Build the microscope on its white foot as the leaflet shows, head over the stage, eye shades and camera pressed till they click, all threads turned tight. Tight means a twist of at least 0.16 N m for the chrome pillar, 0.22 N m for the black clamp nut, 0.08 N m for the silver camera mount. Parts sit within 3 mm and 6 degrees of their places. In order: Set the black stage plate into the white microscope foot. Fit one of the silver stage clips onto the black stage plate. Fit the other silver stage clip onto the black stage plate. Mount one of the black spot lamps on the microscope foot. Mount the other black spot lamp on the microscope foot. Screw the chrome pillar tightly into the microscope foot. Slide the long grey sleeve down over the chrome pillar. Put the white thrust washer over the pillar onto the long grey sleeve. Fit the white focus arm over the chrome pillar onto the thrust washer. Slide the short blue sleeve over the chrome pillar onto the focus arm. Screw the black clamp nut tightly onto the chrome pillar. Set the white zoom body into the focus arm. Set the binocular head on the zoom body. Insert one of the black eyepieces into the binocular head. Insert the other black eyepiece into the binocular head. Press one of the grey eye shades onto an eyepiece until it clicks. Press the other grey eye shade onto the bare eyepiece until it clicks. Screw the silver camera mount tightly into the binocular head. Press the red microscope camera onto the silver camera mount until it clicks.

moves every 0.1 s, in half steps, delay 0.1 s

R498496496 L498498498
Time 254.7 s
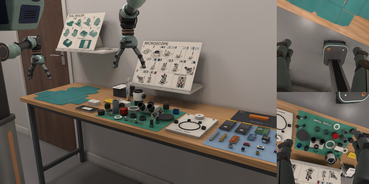C515 R490551572500600500404500528126t500425646i512574647m488574647e501463499 L341581661500600500596500472126t500575645i512426647m488426647e319530585

hold
R500498498502498498500e500510498
R506502501502494498500e495524489
R510504501504490498500e495540489
R514506503504488498500e491552487
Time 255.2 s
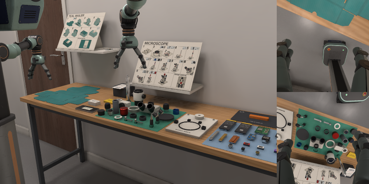C515 R492551573500600501403500525126t500425646i512574647m488574647e501466498 L341581661500600500596500472126t500575645i512426647m488426647e319531585

R514510505504484496500
R513516509504482496500
R511518511504482496500
R505520513502482498500
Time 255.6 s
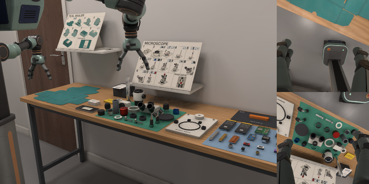C515 R495555575502600504401501513126t500425646i512574647m488574647e498479495 L341581661500600500596500472126t500575645i512426647m488426647e319530585

R499520514502482498500
R493520515502482498500
R491518513500482500500
R487516513500484500500
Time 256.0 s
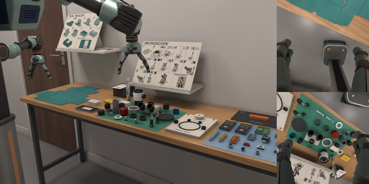C515 R495559578502600505400502500126t500425646i512574647m488574647e492495495 L341581661500600500596500472126t500575645i512426647m488426647e319530585

R487512511500488500500
R489508507500492500500
R494502503
R496500500
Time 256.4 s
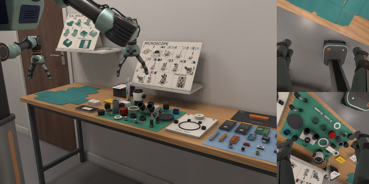C515 R493562581500600505400501492126t500425646i512574647m488574647e487505498 L341581661500600500596500472126t500575645i512426647m488426647e319530585

R496498500500500500500
hold
R498496498
R500500500t500506500i500494500m500494500 L496498496502502498500t500494500i500506500m500506500
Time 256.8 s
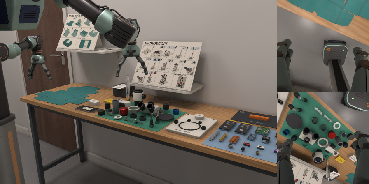C515 R493562581500600505400501492126t500425646i512574647m488574647e486507499 L341581661500600500596500472126t500575645i512426647m488426647e319530585

R501508506500496500500t500511500i500490500m500490500 L494498481506510497500t500488500i500512500m500512500
R503514510500494500500t500512504i500491503m500491503 L489498463513518495500t500488500i500512500m500512500
R503518512498492500500t500501499i500498499m500498499 L487496449517526494500t500490500i500511500m500511500
R505520515498492500500t500500499i500497499m500497499 L486496440519532492500t500493500i500511500m500511500
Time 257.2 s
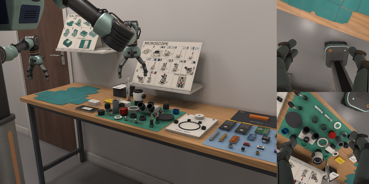C515 R494565583500600505401500489113t500435647i512565648m488565648e484510501 L340581657503600506593500464109t500563646i512438647m488438647e317534579

R506526521498490500500i500500498m500500498 L484496438519532490500t500495500i500511500m500511500
R509534527498488500500t500502499i500498499m500498499 L484498438519532488500t500495500i500511500m500511500
R509536529498486500500t500507501i500495501m500495501 L486498440519532488500t500494500i500511500m500511500
R509538529498486498500t500522502i500482502m500482502 L488498439517534486500t500493500i500511500m500511500
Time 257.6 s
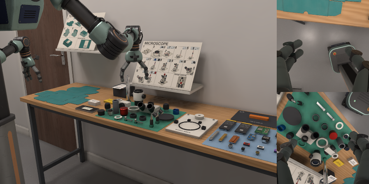C515 R496571588499600503402499481111t500435646i512563647m488563647e477518508 L338580644513597519582500443089t500557646i512450647m488450647e309539561

R509536529498486498500t500501500i500498500m500498500 L492498439515532485500t500492500i500511500m500511500
R511536529498486498500i500504499m500504499 L494498437516532483500t500491500i500512500m500512500
R511536527498486500500 L496496437516532481500t500491500i500512500m500512500
R510534525498488500500 L496496435514534481500t500491500i500512500m500512500
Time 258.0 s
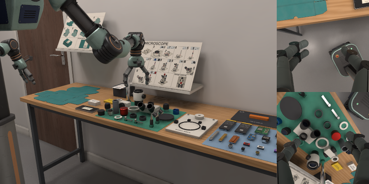C515 R498580594499600501404499471102t500440646i512559647m488559647e471524518 L337580632529592525566500425067t500547646i512463647m488463647e296540545

R504524518500490498500 L498498436512534481500t500491500i500512500m500512500
R503516514500494498500 L502498436512532479500t500489500i500506500m500506500
R503514510498494500500 L504496436510532479500t500488500i500505500m500505500
R503514510 L506498434510532479500t500488500
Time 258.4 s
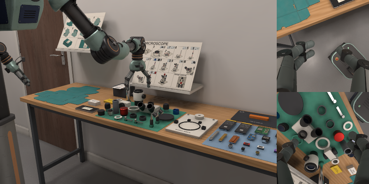C515 R500585598499600500406499465107t500438646i512562647m488562647e468526525 L338579618547585525546500411044t500536646i512475647m488475647e279534532

R503508506500498498500 L510498435508534479500t500495499i500506499m500506499
R500500500 L512498435506532478500i500501500m500501500
L514498435506532478500t500494498i500503499m500503499
L519498431504534476500t500485496i500509497m500509497
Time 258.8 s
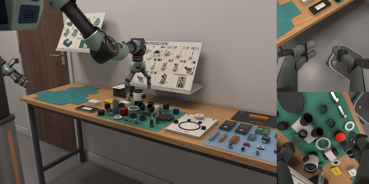C515 R500587600499600500407499463107t500438646i512562647m488562647e467526528 L341579604564575516524500403033t500528645i512478647m488478647e267526526

L523498430502534476500t500496500i500499500m500499500
L527498432502534476500
L527498430500534476500
L529496432498532478500t500503501
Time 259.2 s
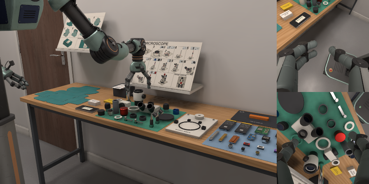C515 R500587600499600500407499463107t500438646i512562647m488562647e467526528 L346578590578563500500500400026t500522645i512479646m488479646e265523521

L527498432498532478500
L524498438498530480500i500499500m500499500
L519498452496526484500
L513498467497518490500
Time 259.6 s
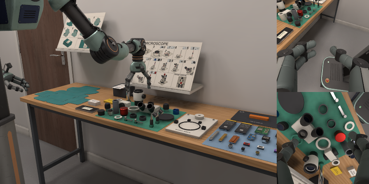C515 R500587600499600500407499463107t500438646i512562647m488562647e467526528 L352578576585550481478501403029t500524645i512478646m488478646e272525517

L506500482499508494500
hold
L498498498
hold
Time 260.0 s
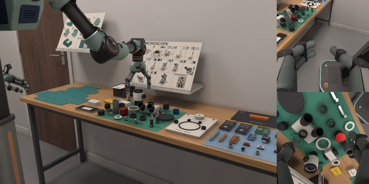C515 R500587600499600500407499463107t500438646i512562647m488562647e467526528 L353578573585546476472500404030t500524645i512477646m488477646e275527517

hold
hold
L498500498
R500496498
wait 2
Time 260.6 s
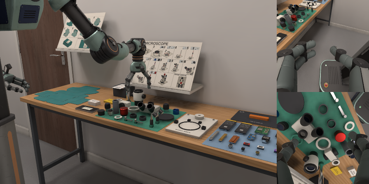C515 R501586600499600500407499463107t500438646i512562647m488562647e467526528 L353578573585546476472500404030t500524645i512477646m488477646e275527517

L498498498
R498498498
B505497494
B517492479
B532484462
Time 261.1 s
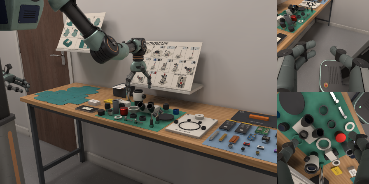C515 R502586598500600500407500464107t500438646i512562647m488562647e467526528 L354577573585546475471501404030t500524645i512477646m488477646e275527517

B542478450
B547476445
B543478448
B534483459
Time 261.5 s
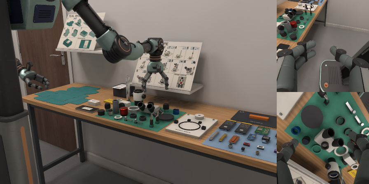C515 R527587592499600499402499478107t500438646i512562647m488562647e480526526 L378578589580546463458500409030t500524645i512477646m488477646e289527541

B519490476
hold
hold
hold
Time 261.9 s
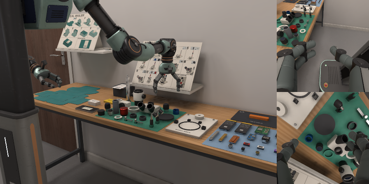C515 R538587587499600500401499484107t500438646i512562647m488562647e489526523 L388578592578547458452500412030t500524645i512477646m488477646e298526554

hold
L509500509500500502500
hold
hold
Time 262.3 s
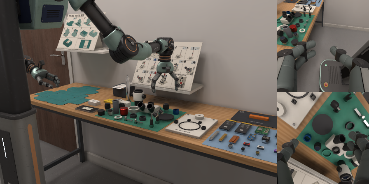C515 R536586587499600500401499484107t500438646i512562647m488562647e488526524 L387578592578547458452500412030t500524645i512477646m488477646e298527554

hold
L492498495
hold
L498500500
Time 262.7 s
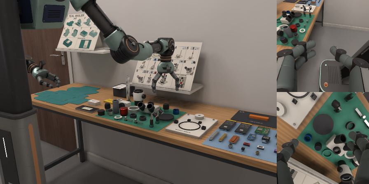C515 R536586587499600500401499484107t500438646i512562647m488562647e488526524 L387577592578547458452500412030t500524645i512477646m488477646e298526554

R500508502e500508502 L502508500e502510500
R500522500e500522502 L502522500e502524500
R498536498e500536500 L498536498e500536500
R498546498e498542502 L496548498e502544500
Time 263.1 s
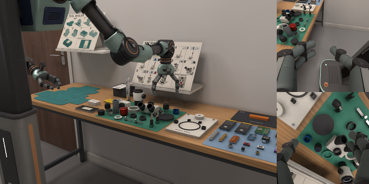C515 R537590587499600500401499484107t500438646i512562647m488562647e488528524 L387581593578547458452500412030t500524645i512477646m488477646e299529554

R498550498e498546502 L496552498e504546500
R498548500e498546502 L498548500e504546500
R498540500e500542502 L500540500e500542500
R498538500e500542500 L500538498e500542500
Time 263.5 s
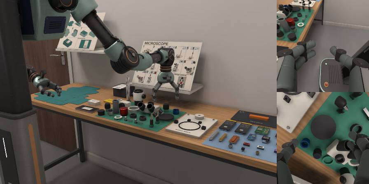C515 R537601587499600500401499484107t500438646i512562647m488562647e488537525 L387592592578547458452500412030t500524645i512477646m488477646e299538554

R498536498e500542498 L498538498e498542500
R498538498e500542500 L496542498e498542500
R498538498e500542500 L498540498e500542500
R498532500e502542500 L498532498e496540500
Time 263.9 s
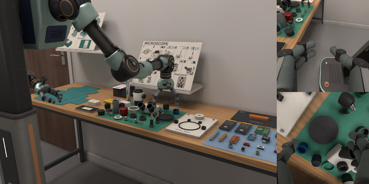C515 R537609587499600500401499484107t500438646i512562647m488562647e488546524 L387600592578547458452500412030t500524645i512477646m488477646e299547554

R498516500e504530498 L498516500e494528501
L498504500
hold
hold
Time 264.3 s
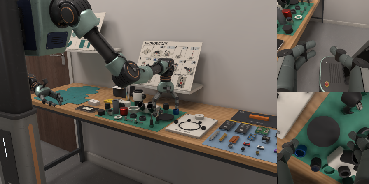C515 R537612587499600500401499484107t500438646i512562647m488562647e488552524 L387604592578547458452500412030t500524645i512477646m488477646e298553554

hold
R498502498
R498512498
R494520497
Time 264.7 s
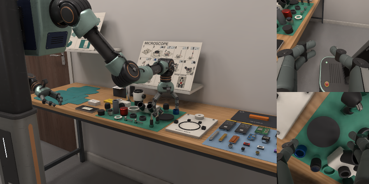C515 R537613587499600500401499484107t500438646i512562647m488562647e488552524 L387604592578547458452500412030t500524645i512477646m488477646e298553554

R494514497
hold
hold
R500518500
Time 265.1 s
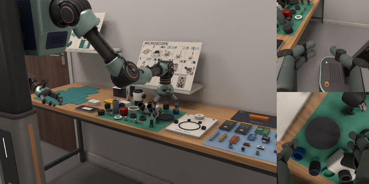C515 R536616587499600500401499484107t500438646i512562647m488562647e487553524 L387604592578547458452500412030t500524645i512477646m488477646e298553554

R500536500
R498542502
R500532500
R498520500
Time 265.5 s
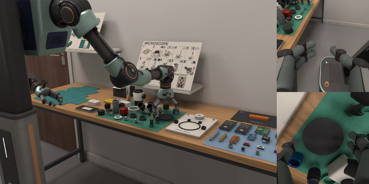C515 R536623587499600500401499484107t500438646i512562647m488562647e486553526 L387604592578547458452500412030t500524645i512477646m488477646e298553554

hold
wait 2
Rt500505500i500496500m500496500
Rt500506500i500495500m500495500
Ri500495500m500495500
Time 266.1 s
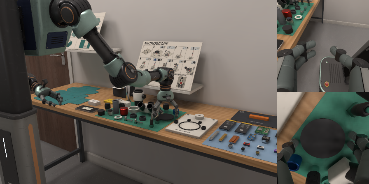C515 R536625587499600500401499484106t500438646i512561647m488561647e485554527 L387604592578547458452500412030t500524645i512477646m488477646e298553554

Ri500495500m500495500
Ri500495500m500495500
Ri500495500m500495500
Rt500502500i500495500m500495500
Rt500503499i500495500m500495500
Rt500504499i500495500m500495500
Rt500501500i500498500m500498500
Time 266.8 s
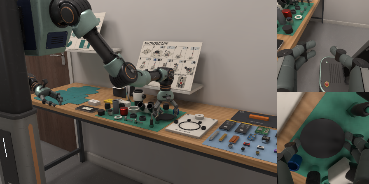C515 R536625587499600500401499484091t500444646i512552646m488552646e485554527 L387604592578547458452500412030t500524645i512477646m488477646e298553554

Rt500506501i500495500m500495500
Rt500511501i500492500m500492500
Rt500513501i500491501m500491501
Rt500514500i500489500m500489500
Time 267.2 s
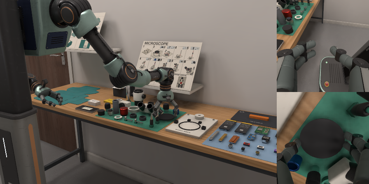C515 R536625587499600500401499484089t500445645i512550646m488550646e485554527 L387604592578547458452500412030t500524645i512477646m488477646e298553554

hold
hold
R500480498
R503458494
R512434481500504500500
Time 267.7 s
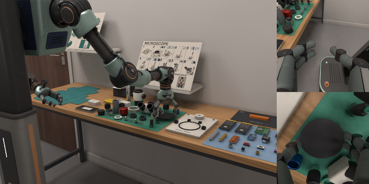C515 R536622587499600500401499484088t500445645i512550646m488550646e486553527 L387604592578547458452500412030t500524645i512477646m488477646e298553554

R521422466500508500500
R535420449500510500500
R542432438500512500500
R551450427500516500500
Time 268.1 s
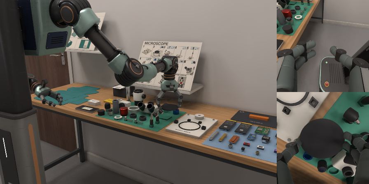C515 R542607579500600500401500490088t500445645i512550646m488550646e492549518 L387604592578547458452500412030t500524645i512477646m488477646e298553554

R556470421500516500500
R556500417500516500500
R552530423500516500500
R547550428500516500500
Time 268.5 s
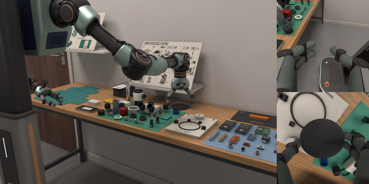C515 R554604562500600500400500501088t500445645i512550646m488550646e501539505 L387604592578547458452500412030t500524645i512477646m488477646e298553554

R540558441500512500500
R528554458500508500500
R514542477500506498500
R505522490
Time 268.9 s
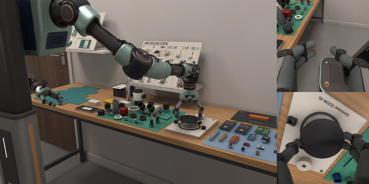C515 R562616551499600500400499510088t500445645i512550646m488550646e501538504 L387604592578547458452500412030t500524645i512477646m488477646e298553554

hold
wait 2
R498498498
hold
R498502500
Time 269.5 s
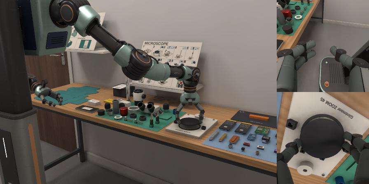C515 R562618551500600500401500511088t500445645i512550646m488550646e501539505 L387604592578547458452500412030t500524645i512477646m488477646e298553554

R498508500498500500500
R498514500496500502500
R498514500
R498510502
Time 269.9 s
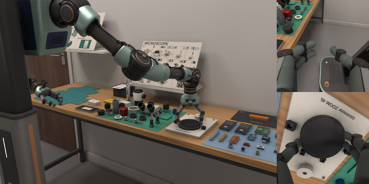C515 R562620551499600499401499511088t500445645i512550646m488550646e500540507 L387604592578547458452500412030t500524645i512477646m488477646e298553554

hold
hold
hold
hold
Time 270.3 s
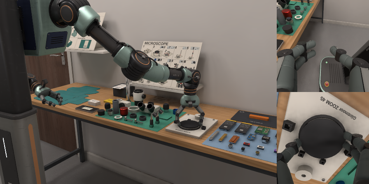C515 R562621551499600498401499511088t500445645i512550646m488550646e500540508 L387604592578547458452500412030t500524645i512477646m488477646e298553554

Rt500507500i500495500m500495500
Rt500499500i500499500m500499500
Rt500499500i500502500m500502500
Rt500498500i500503500m500503500
Rt500497500i500504500m500504500
Rt500493500i500509500m500509500
Rt500493500i500510500m500510500
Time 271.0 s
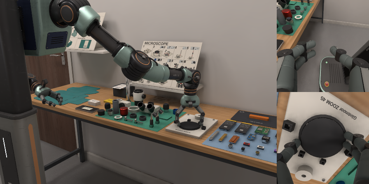C515 R562621551499600498401499511095t500442645i512553646m488553646e500540509 L387604592578547458452500412030t500524645i512477646m488477646e298553554

Ri500507500
Rt500501500i500502500m500502500
hold
Ri500499500m500498500
hold
R500496498
hold
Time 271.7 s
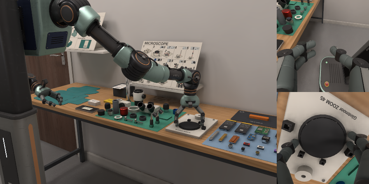C515 R562621551499600498401499511105t500439645i512560646m488560646e500541509 L387604592578547458452500412030t500524645i512477646m488477646e298553554

R502498498
hold
hold
hold
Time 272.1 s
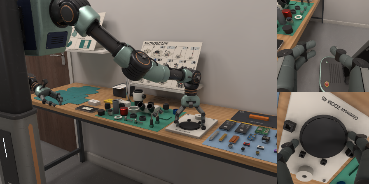C515 R563621551499600498401499511105t500439645i512560646m488560646e500540509 L387604592578547458452500412030t500524645i512477646m488477646e298553554

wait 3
R496496500
hold
R498496500
hold
hold
R494478501500498500500t500508500i500491500m500490500
R484456504500494500500t500511500i500488500m500487500
